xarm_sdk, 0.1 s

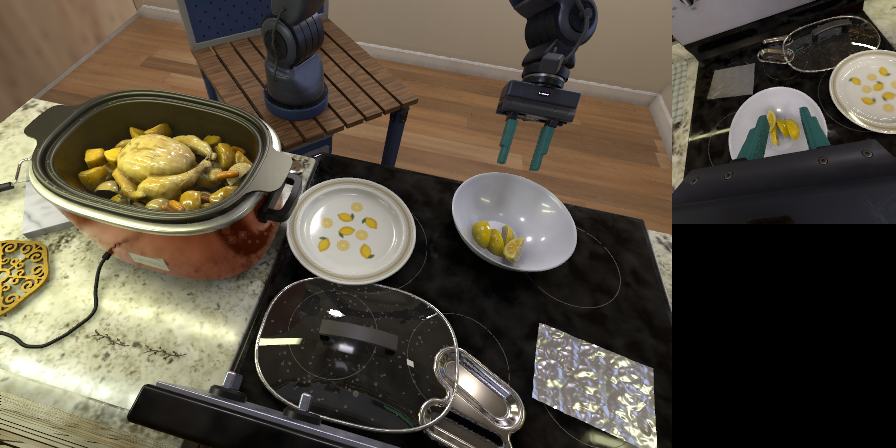R 814 21 199, 51 -54 -67, -73 -68 -1, 44. Camera 1030 -493 629, -48 32 -82, 51 86 4
arm.set_servo_cartesian([814.4, 20.6, 199.0, -179.1, -47.8, -47.8])
arm.set_gripper_position(337)

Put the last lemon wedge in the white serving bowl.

arm.set_servo_cartesian([808.4, 19.6, 203.4, -180.1, -47.9, -47.2])
